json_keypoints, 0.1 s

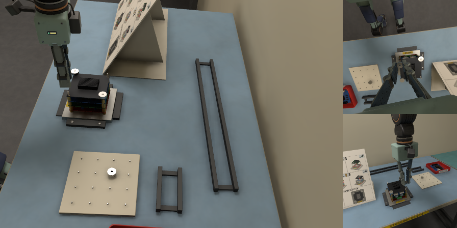R 376 103 135, 0 0 -100, -14 99 0, 17. Base. Camera 585 -499 675, 6 68 -73, 100 1 9
{"arm": {"points": [376.0, 103.8, 255.5, 378.2, 85.1, 135.5, 373.1, 121.9, 135.5]}, "base": [0.0, 0.0, 0.000]}

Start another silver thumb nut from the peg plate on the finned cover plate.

{"arm": {"points": [376.3, 103.2, 250.5, 378.1, 88.4, 130.5, 374.0, 117.5, 130.5]}, "base": [0.0, 0.1, 0.000]}
